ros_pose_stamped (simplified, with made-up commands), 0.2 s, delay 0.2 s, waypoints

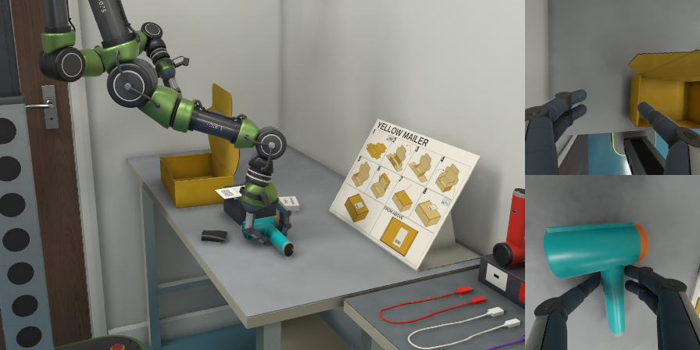R 457 -392 825, 34 -1 -94, 94 -2 34, 34, tips 0 -27 145, 12 25 147, -12 24 146. L 445 276 1035, 34 -11 -94, -15 -99 6, 70, tips 0 44 144, 12 -43 145, -12 -43 145. Base. Camera -163 -1618 1429, 41 86 -31, 90 -43 0
right_pose: {position: {x: 0.4572, y: -0.3919, z: 0.8249}, orientation: {x: 0.704, y: 0.690, z: 0.119, w: 0.122}}
right_gripper: {position: 0.0340}
right_thumb: {thumb_x: 0.0000, thumb_y: -0.0266, thumb_z: 0.1449}
right_index: {index_x: 0.0115, index_y: 0.0245, index_z: 0.1467}
right_middle: {middle_x: -0.0115, middle_y: 0.0245, middle_z: 0.1465}
left_pose: {position: {x: 0.4447, y: 0.2760, z: 1.0353}, orientation: {x: 0.982, y: -0.067, z: 0.174, w: 0.043}}
left_gripper: {position: 0.0702}
left_thumb: {thumb_x: 0.0000, thumb_y: 0.0440, thumb_z: 0.1439}
left_index: {index_x: 0.0115, index_y: -0.0433, index_z: 0.1448}
left_middle: {middle_x: -0.0115, middle_y: -0.0433, middle_z: 0.1448}
base: {forward: 0.0000, left: 0.0000, turn_left: 0.000}

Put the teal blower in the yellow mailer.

right_pose: {position: {x: 0.4584, y: -0.3915, z: 0.8239}, orientation: {x: 0.704, y: 0.690, z: 0.118, w: 0.123}}
right_gripper: {position: 0.0098}
right_thumb: {thumb_x: 0.0000, thumb_y: -0.0210, thumb_z: 0.1452}
right_index: {index_x: 0.0115, index_y: 0.0181, index_z: 0.1467}
right_middle: {middle_x: -0.0115, middle_y: 0.0180, middle_z: 0.1465}
left_pose: {position: {x: 0.4454, y: 0.2758, z: 1.0354}, orientation: {x: 0.981, y: -0.067, z: 0.177, w: 0.042}}
left_gripper: {position: 0.0699}
left_thumb: {thumb_x: 0.0000, thumb_y: 0.0437, thumb_z: 0.1437}
left_index: {index_x: 0.0115, index_y: -0.0432, index_z: 0.1449}
left_middle: {middle_x: -0.0115, middle_y: -0.0437, middle_z: 0.1450}
base: {forward: 0.0002, left: -0.0002, turn_left: 0.000}
